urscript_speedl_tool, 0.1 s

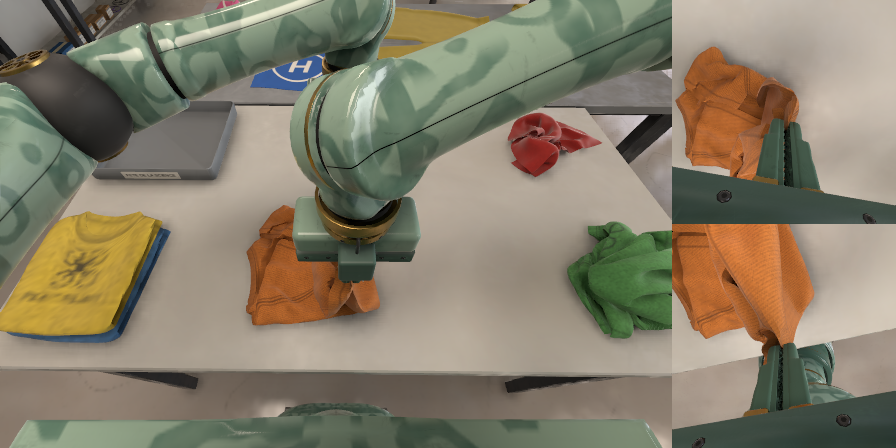R 19 330 151, 1 100 0, 100 -1 -1, 2. L 17 331 354, 0 100 -1, 100 0 0, 3. Base. Head 0 56. Camera 513, 0 83 56, 100 0 0

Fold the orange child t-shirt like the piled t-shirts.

speedl(in_tool([0.000, 0.000, 0.000, 0.00, 0.00, 0.00]), a=5) # right
rq_move(250) # right
speedl(in_tool([0.000, 0.000, 0.000, 0.00, 0.00, 0.00]), a=5) # left
rq_move(251) # left
set_base([0.000, -0.240, 0.00])
set_head([0.00, 0.00])
